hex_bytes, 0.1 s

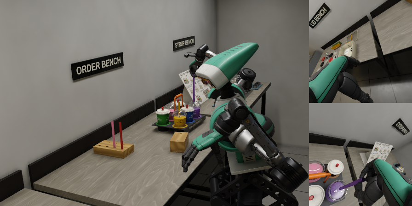R 241 437 2251, -1 100 1, -31 -1 95, 3, tips 18 32 106, 18 56 108, 7 44 73, -10 40 65, -21 39 58. L 136 492 1022, 0 100 0, 99 0 -12, 96, tips 15 12 123, 21 -106 124, 4 -106 125, -13 -107 122, -28 -104 102. Base. Camera 751, -1 26 97, 100 5 0

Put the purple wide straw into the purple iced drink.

8007F38B8800800800F8B800800800800800800800800800800800800800800800800800800800800800000800800800800800800800800800800800800800800800800800800
